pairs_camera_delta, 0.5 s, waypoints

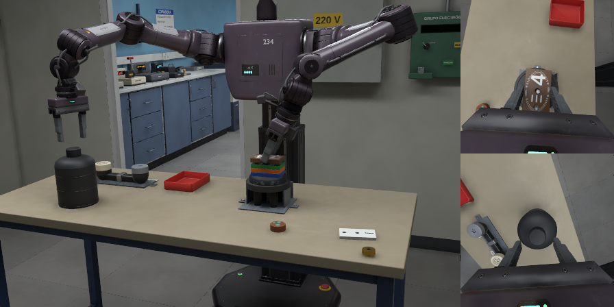R -485 -54 1547, 3 97 22, -68 19 -71, 65. L 112 7 1482, -36 85 37, 39 -23 89, 53. Base. Camera 501, -3 -97 -23

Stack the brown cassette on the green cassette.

R: position x=+0 y=+0 z=+0 | L: position x=+0 y=+6 z=+2 rotation rx=+0.0 ry=-0.1 rz=+0.0 grip=+15 | base forward=+0 left=+0 turn_left=+0.0
